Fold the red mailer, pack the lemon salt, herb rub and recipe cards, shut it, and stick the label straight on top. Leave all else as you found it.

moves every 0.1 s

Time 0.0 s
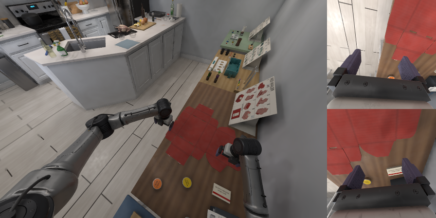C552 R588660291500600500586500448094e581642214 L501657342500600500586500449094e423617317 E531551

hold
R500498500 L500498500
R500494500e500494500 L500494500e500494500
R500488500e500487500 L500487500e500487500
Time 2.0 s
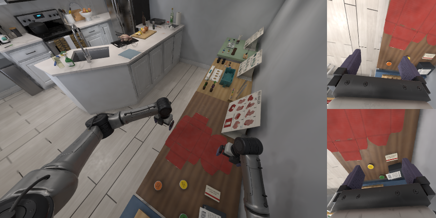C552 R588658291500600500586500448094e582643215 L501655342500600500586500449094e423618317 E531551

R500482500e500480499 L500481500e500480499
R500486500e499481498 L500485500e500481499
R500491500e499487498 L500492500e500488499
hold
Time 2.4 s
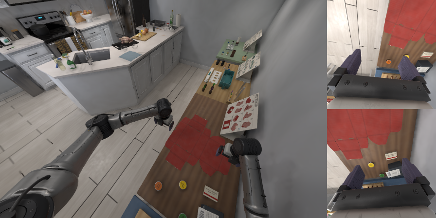C552 R588660291500600500586500448094e581642214 L501657342500600500586500449094e423618317 E531551

hold
hold
R500499500 L500498500
hold
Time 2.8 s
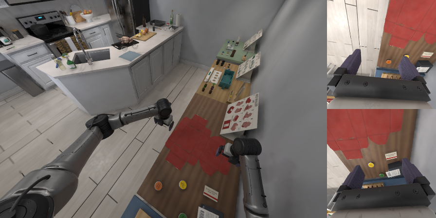C552 R588660291500600500586500448094e581642214 L501657342500600500586500449094e423617317 E531551

B501500501
B504500505
B508500512
B513500520
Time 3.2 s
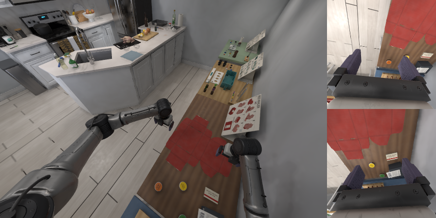C552 R588660291500600500586500448094e581642213 L501657342500600500586500449094e424617317 E531551

B518500527
B523499533
B528499540
B533498546
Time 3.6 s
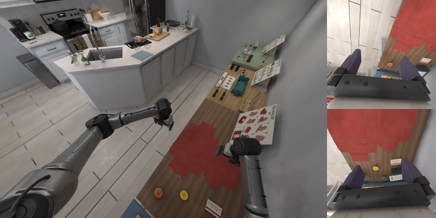C552 R588660291500600500586500448094e581642211 L501657342500600500586500449094e424617316 E531551

B538496552
B543494557
B548491563
B553488567
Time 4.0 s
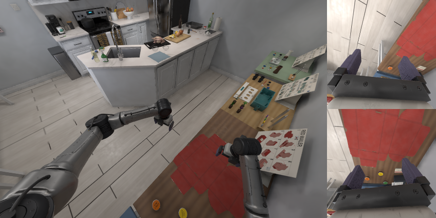C552 R588660291500600500586500448094e580642210 L501657342500600500586500449094e424617316 E531551

B557485572
B560481575
B562476579
B564471581
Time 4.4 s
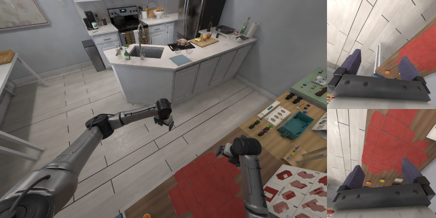C552 R588660291500600500586500448094e579642210 L501657342500600500586500449094e424617316 E531551

B565466583
B565461585
B563457586
B561453586
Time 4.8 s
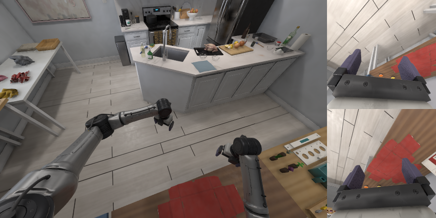C552 R588660291500600500586500448094e578642210 L501657342500600500586500449094e423617317 E531551

B557449586
B553446585
B549445583
B544444581
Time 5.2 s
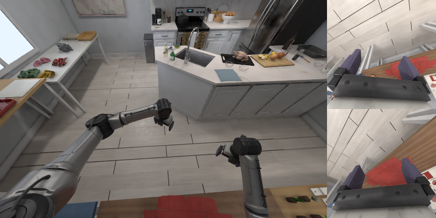C552 R588660291500600500586500448094e578642211 L501657342500600500586500449094e423617318 E531551

B538444579
B532445575
B527448571
B523451567
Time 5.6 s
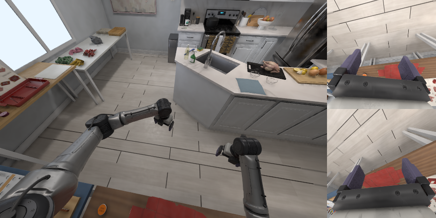C552 R588660291500600500586500448094e579642212 L501657342500600500586500449094e423617318 E531551

B518454563
B514458558
B511463552
B508468546
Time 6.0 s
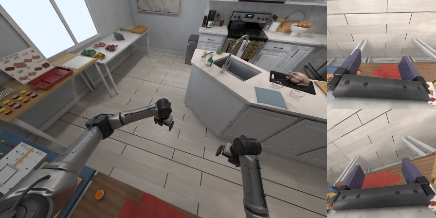C552 R588660291500600500586500448094e580642213 L501657342500600500586500449094e424617318 E531551

B506472540
B504477533
B502482527
B501487520
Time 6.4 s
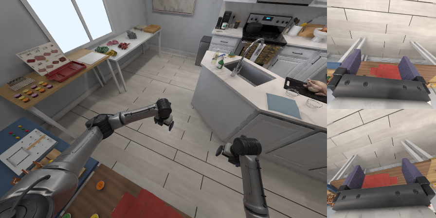C552 R588660291500600500586500448094e581642214 L501657342500600500586500449094e424617317 E531551

B501491513
hold
hold
hold
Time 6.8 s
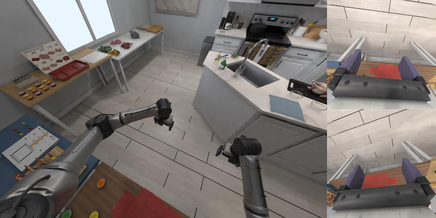C552 R588660291500600500586500448094e582642214 L501657342500600500586500449094e423617317 E531551

hold
hold
E499501
E484509
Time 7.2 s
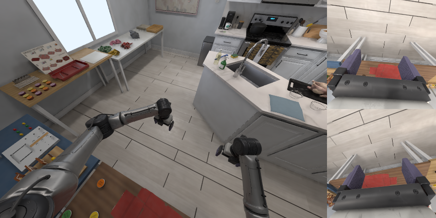C552 R588660291500600500586500449094e582642215 L500657342500600500586500449094e423617316 E531552

E455525
E423543
E400556
E398557
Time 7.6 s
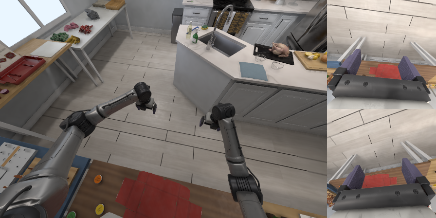C562 R566657317500600500597500477094e583639243 L467654340500600500597500477094e401614292 E513561

E418546
hold
hold
hold
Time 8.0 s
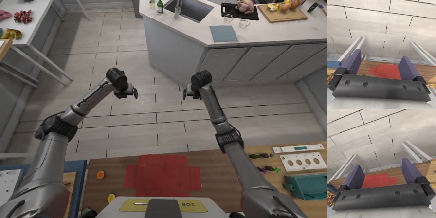C569 R546655332500600500600500499094e579637263 L445652332500600500600500499094e391613271 E500569

hold
hold
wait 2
R501506486500500500460e508506489 L500506486500500500460
R501512470500500500460e517511478 L500512470500500500460
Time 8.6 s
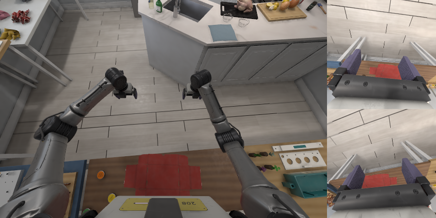C569 R545656331500600500600500499094e580638262 L445653331500600500600500499094e390613270 E500569

R502519452500499500460e533511469 L500520453500501500460
R503521445e547503467 L501523445500501499460
R504522441e554495468 L501524442500501499460
R503523439499500501460e552489470 L501525441499501499460
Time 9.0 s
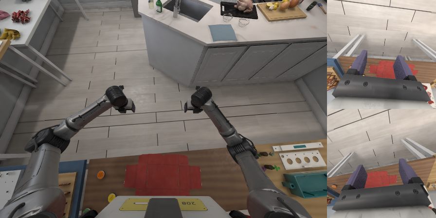C569 R546664310501600501600499500076e597640249 L445661309501600501600499498063e381618257 E500569

R503524439499499502460e541494466 L500525441499501500460
R503523440499499502460e529501459 L501524442500501500460
R502523439499499501460 L501524441500501499460
R503523440499500501460 L500524441500501499464
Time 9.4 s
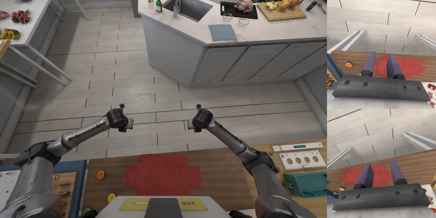C569 R547673284499600500600501501040e610639233 L445672285501600501600499497027e374621243 E500569

R503523441500500501460 L500524442
R503523440 L501524442
R503523440500499500500 L501524441499501499500
R503523440 L501524441
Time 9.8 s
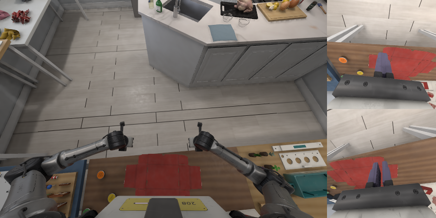C569 R548683259498600500600502502004e617638214 L445682260502600500600498496000e370623229 E500569

R503523441499499501500 L501524442
R503523440e510490455 L501524441500501500500e496502470
R503523440 L500524441500502500500e496501471
R502523440500499500500 L500524441e498502470
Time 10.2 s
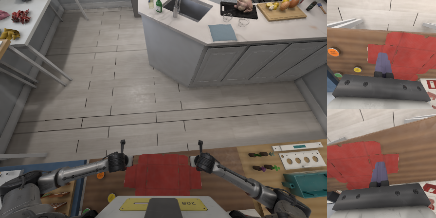C569 R549693234497600500600503503000e621634196 L445692236503600500600497494000e368624216 E500569

R503523441 L501524442500501499500e500503469
R503522441500499501500 L501524442e502503470
R503523440 L501524441500501499500
R503523440 L501524441
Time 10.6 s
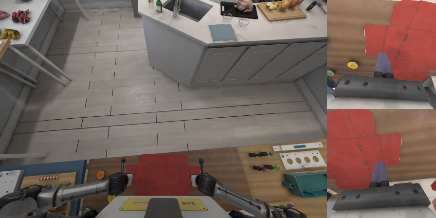C569 R550702210496600500600504504000e624628181 L445702212504600500600496493000e368625203 E500569

R503523440 L501524441
R502523442500499501500 L500525443500501500500
R502528449 L500529450e511507479
R502533459e490502485 L500533460500501499500
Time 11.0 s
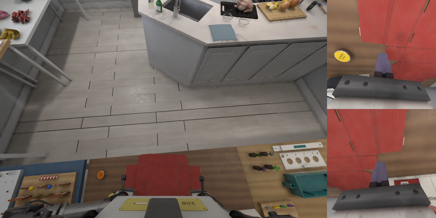C569 R551713186496600500600504505000e622625170 L445713188504600500600496491000e372627191 E500569

R501532478 L500532478
R501526493 L500526492
R500514501 L500515502
R500505502
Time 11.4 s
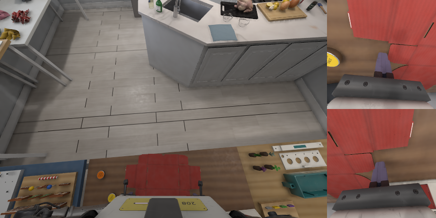C569 R552723180495600500600505505000e618628168 L445723182505600500599495491000e376631189 E500569

hold
hold
R500505500 L501506500
R500511500 L501511501
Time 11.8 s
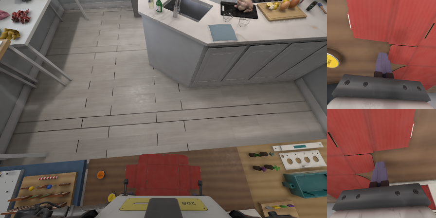C569 R552724180495600500600505505000e617628168 L445724182505600500599495491000e377631189 E500569

R499514500 L502514501
R499514500 L501513501
R499513501 L502513500
R499511501 L501511500
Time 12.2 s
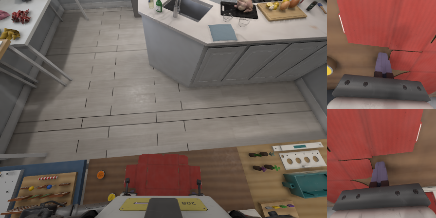C569 R551730180496600500600504505000e614631168 L446730183505600500599495491000e379634189 E500569

R499507500 L501507500
L501508500500500500500
hold
hold
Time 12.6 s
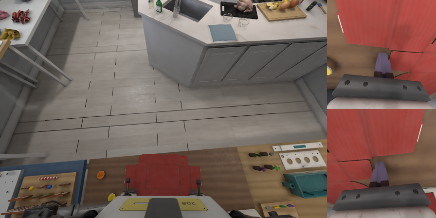C569 R551730180496600500600504505000e614631168 L446730183504600500600496491000e380634189 E500569

R499503500 L501504500
R498500500 L502500499
R495499500 L505500499
R493500500 L507500499
